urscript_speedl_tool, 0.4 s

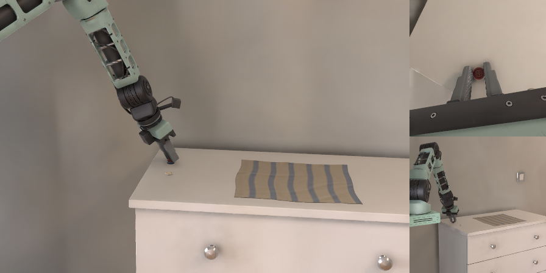R -85 473 1539, 42 86 29, 56 0 -83, 21. Camera 496, 1 26 97, 100 -2 0

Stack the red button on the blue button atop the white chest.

speedl(in_tool([-0.003, -0.002, 0.005, 0.00, 0.00, 0.00]), a=5)
rq_move(172)
